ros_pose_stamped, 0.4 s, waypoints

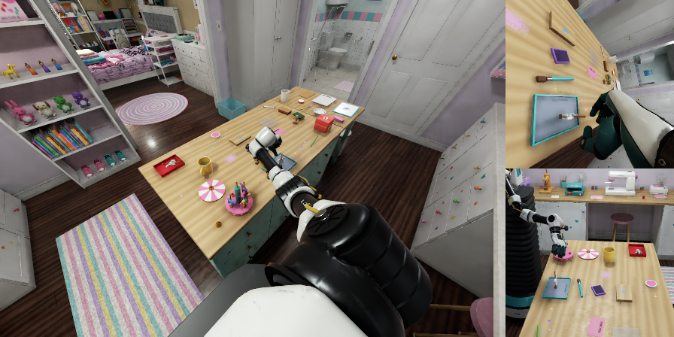R 471 -651 179, -29 -34 -89, 76 -65 0, 10, tips 17 29 106, 18 65 107, 6 44 74, -10 40 66, -21 39 59. Base. Head -44 47. Camera 43 -74 801, 50 -47 -73, -69 -72 -1
pose: {position: {x: 0.4705, y: -0.6514, z: 0.1790}, orientation: {x: 0.884, y: 0.407, z: -0.210, w: 0.095}}
gripper: {position: 0.0097}
thumb: {thumb_x: 0.0175, thumb_y: 0.0294, thumb_z: 0.1063}
index: {index_x: 0.0178, index_y: 0.0648, index_z: 0.1074}
middle: {middle_x: 0.0063, middle_y: 0.0435, middle_z: 0.0743}
ring: {ring_x: -0.0100, ring_y: 0.0402, ring_z: 0.0660}
little: {little_x: -0.0210, little_y: 0.0391, little_z: 0.0593}
base: {forward: 0.0000, left: 0.0000, turn_left: 0.000}
head: {pan: -0.762, tilt: 0.813}

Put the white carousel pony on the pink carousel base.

pose: {position: {x: 0.4706, y: -0.6505, z: 0.1795}, orientation: {x: 0.883, y: 0.407, z: -0.211, w: 0.095}}
gripper: {position: 0.0095}
thumb: {thumb_x: 0.0175, thumb_y: 0.0290, thumb_z: 0.1062}
index: {index_x: 0.0177, index_y: 0.0648, index_z: 0.1073}
middle: {middle_x: 0.0062, middle_y: 0.0428, middle_z: 0.0742}
ring: {ring_x: -0.0105, ring_y: 0.0404, ring_z: 0.0659}
little: {little_x: -0.0215, little_y: 0.0391, little_z: 0.0595}
base: {forward: -0.0015, left: -0.0593, turn_left: 0.014}
head: {pan: -0.752, tilt: 0.809}
